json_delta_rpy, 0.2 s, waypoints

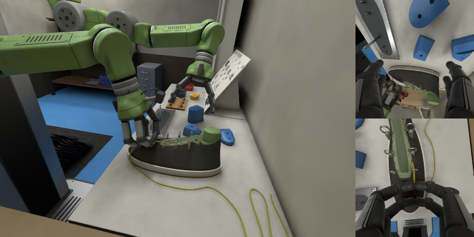R 505 -48 68, 34 -2 -94, -6 -100 0, 0, tips 18 -6 131, 18 6 131, -18 6 131, -18 -7 131. L 596 146 116, -11 -43 -90, 99 -3 -11, 126, tips 18 74 147, 18 -74 147, -18 -74 147, -18 74 147. Base. Camera 639 -397 349, -14 87 -47, 98 20 7

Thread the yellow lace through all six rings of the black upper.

{"right": {"position": {"x": 10.3, "y": -0.7, "z": 0.3}, "thumb": {"thumb_x": 0.1, "thumb_y": 6.9, "thumb_z": -4.5}, "index": {"index_x": 0.0, "index_y": -11.8, "index_z": -7.3}, "middle": {"middle_x": 0.0, "middle_y": -12.7, "middle_z": -8.0}, "ring": {"ring_x": 0.0, "ring_y": 13.0, "ring_z": -8.1}}}
